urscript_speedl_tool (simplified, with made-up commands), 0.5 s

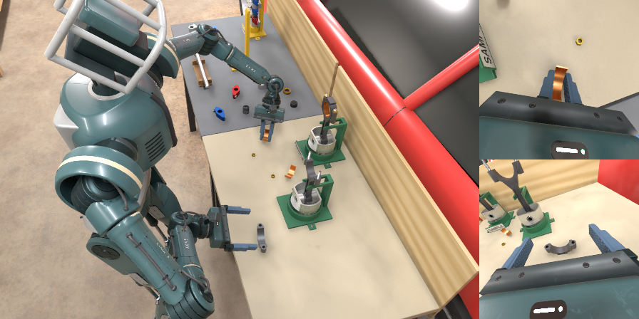R 33 1053 629, 94 32 15, 15 2 -99, 110. L 105 1149 1091, -13 86 -49, -97 0 25, 19. Base. Camera 1170, 0 76 65, 100 0 0

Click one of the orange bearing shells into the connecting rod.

right: speedl(in_tool([0.000, 0.000, 0.000, 0.00, 0.00, 0.00]), a=5)
right: rq_move(1)
left: speedl(in_tool([0.242, -0.010, -0.080, 0.14, -0.03, -0.24]), a=5)
left: rq_move(255)
set_base([0.000, 0.000, 0.000])
